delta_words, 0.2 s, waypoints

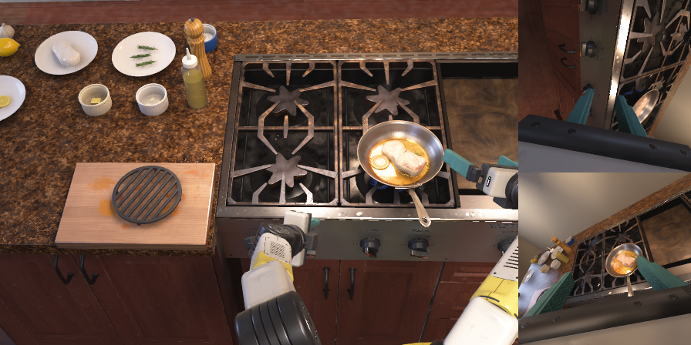R 347 1041 796, -27 50 82, 93 35 10, 110. L 30 1315 818, 32 75 57, 17 -64 75, 39. Camera 2348, -6 80 60, 100 7 0

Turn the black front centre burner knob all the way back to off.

R right 0 tipaway 0 L right 20 down 27 away 9 tipaway 5 cw 5 tipleft 6
